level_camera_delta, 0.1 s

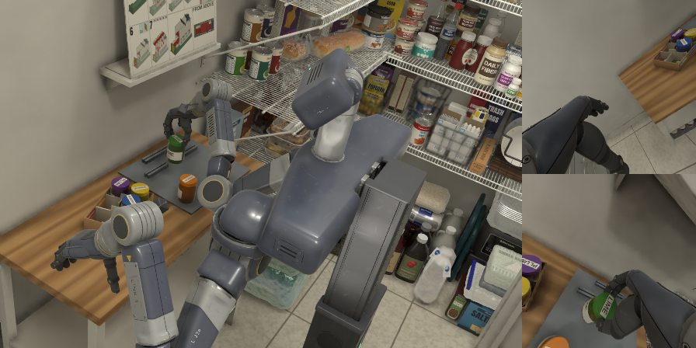R -96 895 1446, 0 100 1, -78 -1 63, 43, tips 15 17 124, 24 75 126, 6 75 125, -10 42 56, -22 41 51. L -188 829 788, 0 100 0, 87 0 -50, 96, tips 15 12 123, 21 -106 124, 4 -106 125, -13 -107 122, -28 -104 102. Base. Camera 1070, 10 56 82, 98 -18 0

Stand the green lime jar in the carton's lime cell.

R479498450500500500485t502526494i498486497m500487497r500500500l501499500 L500500500500500500500
